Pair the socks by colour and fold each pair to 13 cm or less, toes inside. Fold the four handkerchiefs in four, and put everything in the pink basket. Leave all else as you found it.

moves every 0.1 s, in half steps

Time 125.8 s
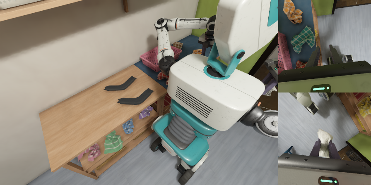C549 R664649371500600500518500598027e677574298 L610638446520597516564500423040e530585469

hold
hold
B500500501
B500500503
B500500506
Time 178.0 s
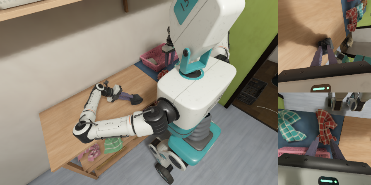C549 R547656460500600500418500443045e622586460 L469683398568569525565428523020e431624308

hold
L498498500
L490494497498500504500
L478488493496500508500
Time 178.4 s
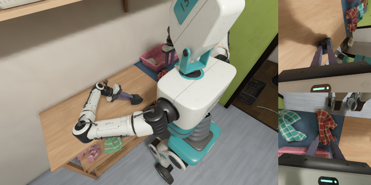C549 R547656460500600500418500443045e622586460 L468682398566571524567430524020e430623308

L469484488496500508500
L463480484498500508503
L461476482497496514500
L461476482497494518506
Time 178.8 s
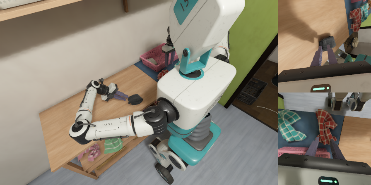C549 R547656460500600500418500443045e622586460 L459677394559577523572436527020e430620305

L461474480495492520500
L459474478495492520506
L457472476495492520500
L455470476495492520503e501468474
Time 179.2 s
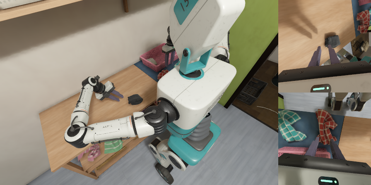C549 R547657460500600500418500443045e622586460 L450671389545586524579449534032e430614299

L455468474497492520500
L451466471497492520503
L450464467495492520500
L452464469495494520500
